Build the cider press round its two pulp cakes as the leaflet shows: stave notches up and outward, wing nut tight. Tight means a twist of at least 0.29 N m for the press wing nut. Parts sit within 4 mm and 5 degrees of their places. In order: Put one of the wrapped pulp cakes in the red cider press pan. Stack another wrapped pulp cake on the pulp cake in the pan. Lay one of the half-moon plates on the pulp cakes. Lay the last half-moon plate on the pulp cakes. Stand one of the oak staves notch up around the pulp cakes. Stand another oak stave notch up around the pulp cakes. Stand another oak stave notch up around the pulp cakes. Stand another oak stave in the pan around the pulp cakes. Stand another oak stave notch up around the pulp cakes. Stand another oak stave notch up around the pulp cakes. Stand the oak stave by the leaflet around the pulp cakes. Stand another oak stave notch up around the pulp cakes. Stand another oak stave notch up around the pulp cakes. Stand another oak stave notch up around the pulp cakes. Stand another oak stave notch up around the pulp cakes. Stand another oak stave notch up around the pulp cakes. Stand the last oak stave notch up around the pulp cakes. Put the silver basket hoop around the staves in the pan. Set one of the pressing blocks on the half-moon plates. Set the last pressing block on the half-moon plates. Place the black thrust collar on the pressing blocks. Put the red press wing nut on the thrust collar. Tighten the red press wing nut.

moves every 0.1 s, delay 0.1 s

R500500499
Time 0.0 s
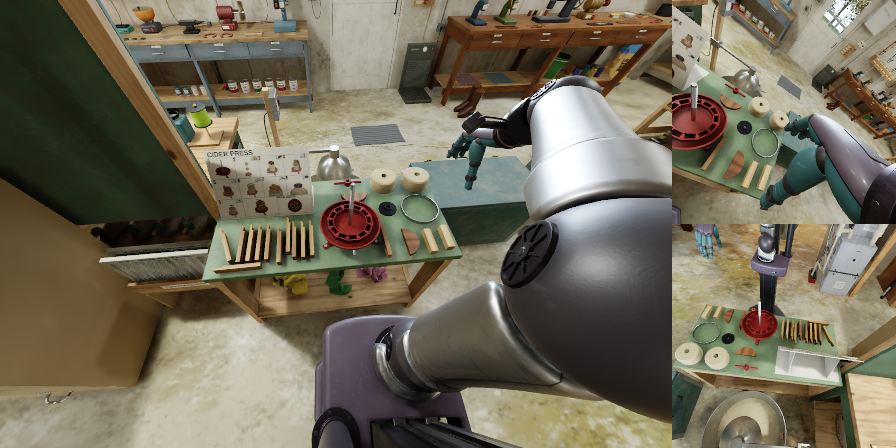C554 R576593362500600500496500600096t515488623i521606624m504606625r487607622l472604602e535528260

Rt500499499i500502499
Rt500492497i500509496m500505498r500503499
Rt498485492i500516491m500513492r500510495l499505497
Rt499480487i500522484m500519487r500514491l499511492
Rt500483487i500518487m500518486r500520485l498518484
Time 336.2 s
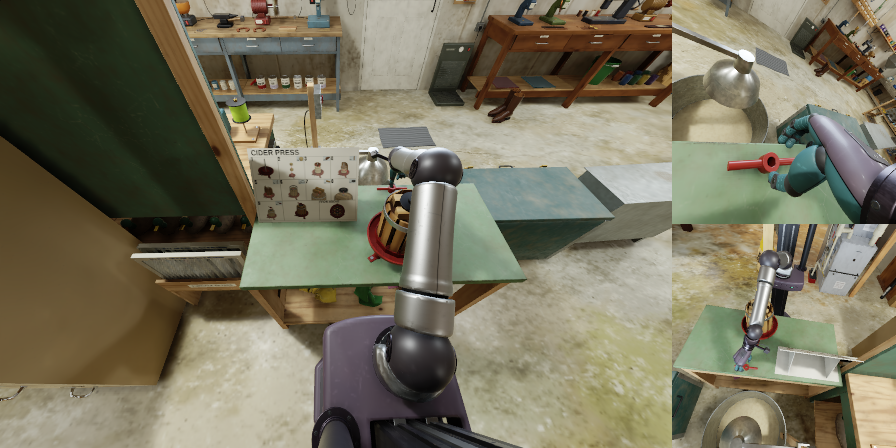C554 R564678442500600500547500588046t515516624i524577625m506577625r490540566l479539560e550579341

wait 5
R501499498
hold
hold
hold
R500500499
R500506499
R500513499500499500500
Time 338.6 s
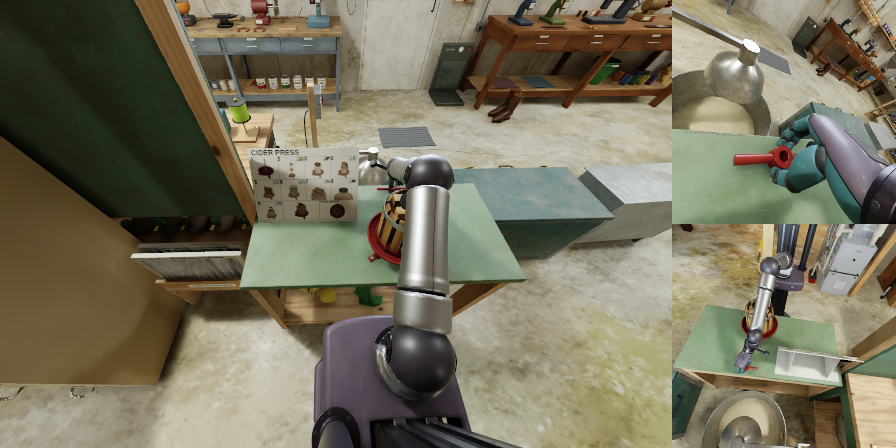C554 R564688442500600500547500588029t515524624i524568625m506568625r490540566l479539560e549585344

Ri500501500m500496500
Rt500501500i500501500m501500500
Rt501512498i499496499m500496498r500500498l500500498
Rt502523494i499489497m499491496r500500497
R500496499t501517496i499492498m499492497l501500497
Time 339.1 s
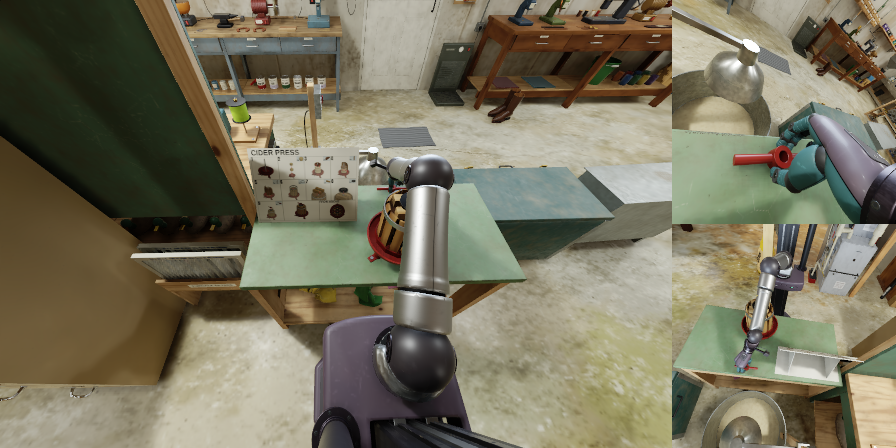C554 R564688442500600500547500588027t515524624i523566625m507566625r490540565l479539559e549585344

R500491499t501517495i499492498m500492497r500500497l501501497
R500482499500499500500t501518495i499491498m500491497r500500497
R500472498t502521494i499489497m500490496r500500497l501500498
R500462496500497500500t502523493i499488497m499489496r500500497l500500498
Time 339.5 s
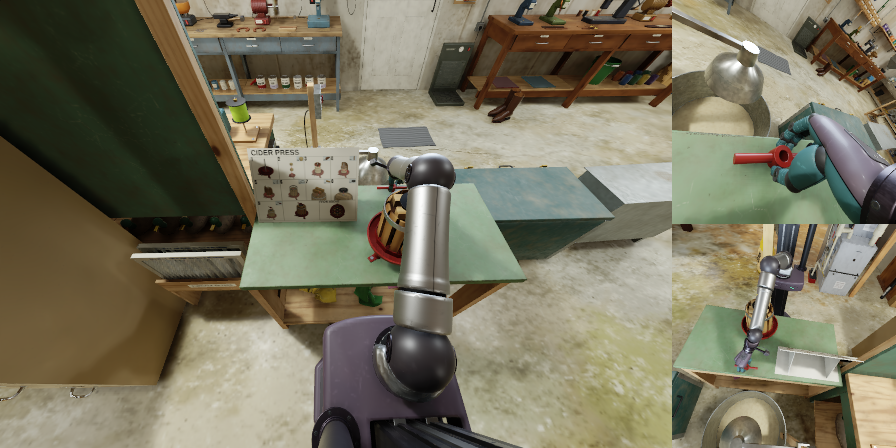C554 R564686442500600500546500589025t515526624i524566625m506566625r490540562l479540556e550584343

R500452492500494500500t502526491i498487496m499487495l500500498
R500442487500491500500r500501497l500500498e520463476
R499433482500488500500t502528491i498485496m500486495l500501498e524457468
R498427477500486500500t502527491i498485495r500501498l500501498e527454462
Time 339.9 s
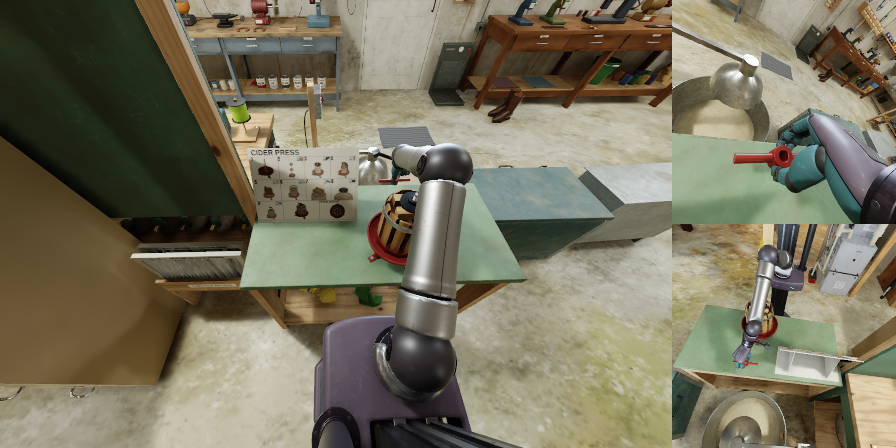C554 R564671439500600500541500591025t515526624i523566625m506565625r490541558l479540553e553574338

R498423473500485500500e526454457
R498421470500484500500r499501499l500501499e526457454
R497420469500484500500e524461452
R497420468499484500500e522466452
